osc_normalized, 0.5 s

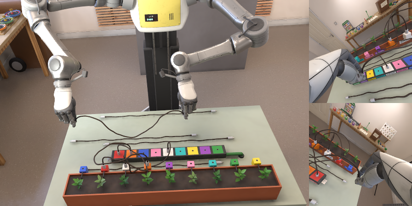R 704 -377 250, 1 2 -100, 100 0 1, 0, tips 16 38 135, 17 60 137, 7 49 68, -12 47 60. L 629 84 190, 8 0 -100, -97 -24 -8, 0, tips 17 -39 136, 18 -62 137, 7 -49 67, -11 -47 60. Base. Camera 1483 -14 995, -76 -3 -65, 1 100 -6

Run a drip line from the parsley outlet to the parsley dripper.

[0.550, -0.115, 0.143, 0.476, -0.010, 0.015, 1.00, 0.000, 0.000, 0.000, 0.000, 0.000, 0.000, 0.000, 0.000, 0.000, 0.000, 0.000, 0.000, 0.278, -0.683, 0.092, -0.482, -0.082, 0.087, 1.00, 0.000, -0.007, -0.007, -0.001, 0.006, -0.007, 0.000, 0.000, 0.000, 0.000, 0.000, 0.000, 0.000, 0.000, 0.000]
